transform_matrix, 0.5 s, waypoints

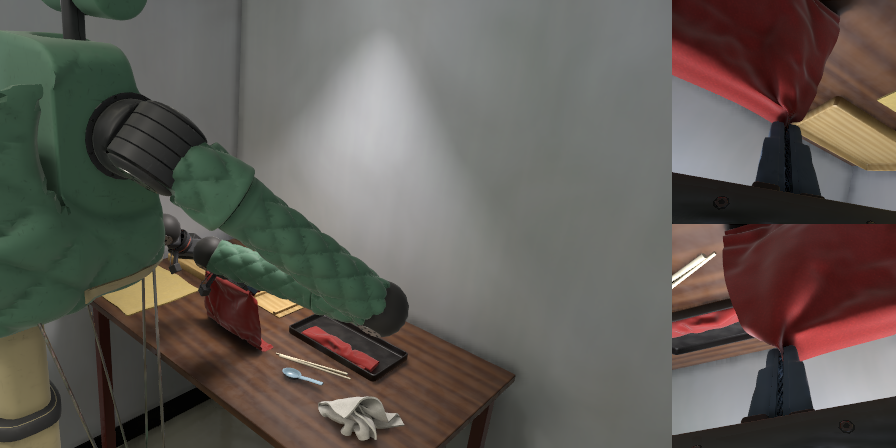R 522 13 194, 71 1 -71, -1 100 1, 2. L 520 218 192, 71 0 -70, -23 95 -23, 2. Base. Camera -443 -1088 957, 71 60 -35, 67 -74 9
right matrix: -0.706 -0.013 0.708 0.522 -0.005 1.000 0.013 0.013 -0.708 0.005 -0.706 0.194; gripper: 0.002
left matrix: -0.668 -0.226 0.709 0.520 -0.321 0.947 -0.001 0.218 -0.672 -0.228 -0.705 0.192; gripper: 0.002
base: 0.000 0.000 0.000

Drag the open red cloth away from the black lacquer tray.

right matrix: -0.606 -0.012 0.795 0.401 -0.010 1.000 0.007 0.011 -0.795 -0.004 -0.606 0.070; gripper: 0.005
left matrix: -0.570 -0.197 0.798 0.400 -0.315 0.949 0.009 0.218 -0.759 -0.246 -0.603 0.069; gripper: 0.003
